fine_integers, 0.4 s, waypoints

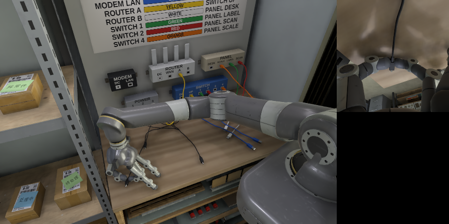R 530 306 4, -16 3 -99, -66 -74 9, 5, tips 0 -16 156, 30 116 163, 0 12 159, -30 114 166. Base. Camera 2 438 711, 68 -44 -59, -56 -82 -4
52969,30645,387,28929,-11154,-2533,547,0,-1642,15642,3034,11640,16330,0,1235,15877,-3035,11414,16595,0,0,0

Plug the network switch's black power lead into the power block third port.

52961,30617,3134,28918,-11188,-2530,0,0,256,14513,3034,10386,17169,0,-1698,13769,-3034,10926,16885,3,0,0
